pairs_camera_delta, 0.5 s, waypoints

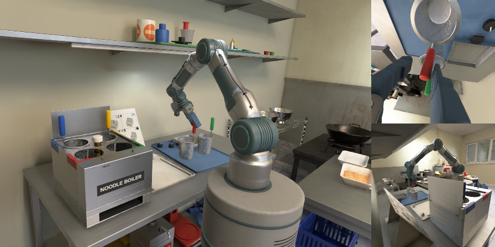R 49 -1 1479, 43 76 49, -47 -27 84, 47. Base. Camera 602, 6 -96 -27

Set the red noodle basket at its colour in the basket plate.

position x=+2 y=+7 z=+2 rotation rx=+0.3 ry=-0.4 rz=-0.5 | base forward=+0 left=+0 turn_left=+0.0
